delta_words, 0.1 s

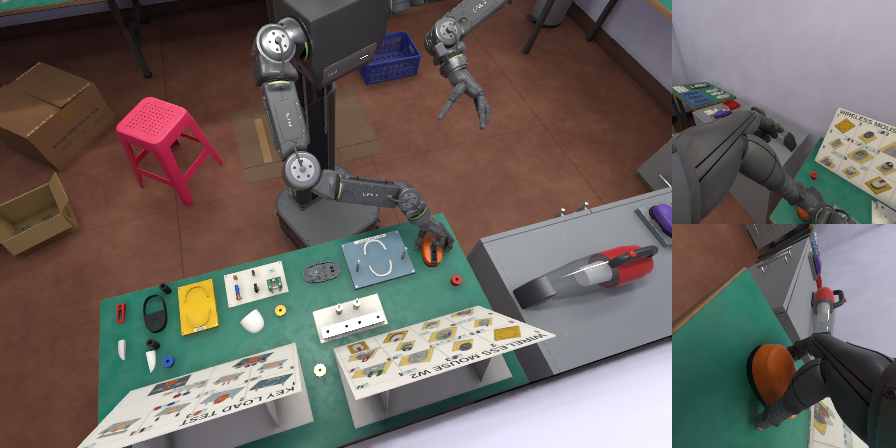R 291 1011 506, 0 87 -49, 100 0 0, 78, tips 13 -6 104, 20 84 105, 5 85 105, -9 34 56, -18 33 50. L 305 657 669, -22 66 -72, -94 5 33, 81, tips 13 10 103, 18 -89 104, 3 -89 105, -11 -90 102, -24 -88 86. Base. Camera 1028, 0 87 50, 100 0 0

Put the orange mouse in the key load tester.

R up 1 cw 1t500500500r500500499l501500500 L right 0
